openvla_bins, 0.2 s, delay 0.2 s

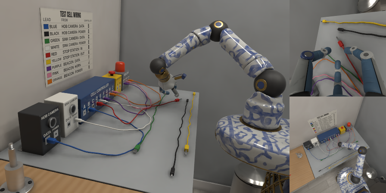R 153 -28 1254, 37 44 82, -40 87 -28, 40, tips 0 -28 147, 24 14 146, -24 14 147. Base. Camera 433, 7 -95 -32

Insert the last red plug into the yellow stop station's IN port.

132 135 134 127 140 133 71 128 128 128 128 128 128 128 128 128 128 128 128
